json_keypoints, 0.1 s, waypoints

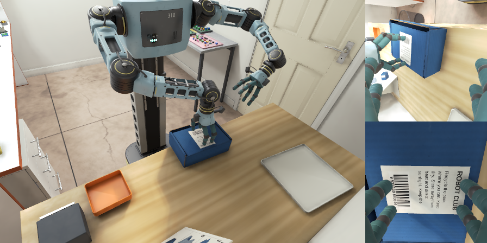R 460 23 882, 0 0 -100, 100 -6 0, 80, tips 18 -48 131, 19 48 131, -19 48 131, -19 -48 131. L 417 268 986, 0 -72 -69, -3 69 -72, 112, tips 19 66 131, 19 -66 131, -19 -66 131, -19 66 131. Base. Camera 951 -404 1513, -63 41 -66, 50 86 5
{"right": {"points": [459.8, 22.9, 1002.3, 410.1, 25.7, 882.3, 509.4, 19.8, 882.3], "thumb": [18.5, -47.6, 131.1], "index": [18.6, 48.1, 131.2], "middle": [-18.6, 48.0, 131.2], "ring": [-18.6, -47.5, 131.2]}, "left": {"points": [416.4, 354.2, 1068.7, 414.6, 313.4, 938.1, 418.6, 222.1, 1033.0], "thumb": [18.8, 66.5, 131.2], "index": [18.6, -66.0, 131.2], "middle": [-18.6, -65.9, 131.1], "ring": [-18.6, 65.9, 131.0]}, "base": [0.0, 0.0, 0.000]}

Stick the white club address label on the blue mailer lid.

{"right": {"points": [459.9, 23.0, 995.2, 410.0, 25.8, 875.2, 509.9, 19.8, 875.3], "thumb": [18.5, -47.9, 131.1], "index": [18.6, 48.4, 131.2], "middle": [-18.6, 48.4, 131.2], "ring": [-18.6, -47.9, 131.1]}, "left": {"points": [416.3, 354.3, 1068.7, 414.5, 313.7, 938.0, 418.6, 222.3, 1032.8], "thumb": [18.7, 66.4, 131.2], "middle": [-18.6, -64.9, 131.3], "ring": [-18.6, 66.5, 131.4]}, "base": [0.2, -0.1, 0.000]}
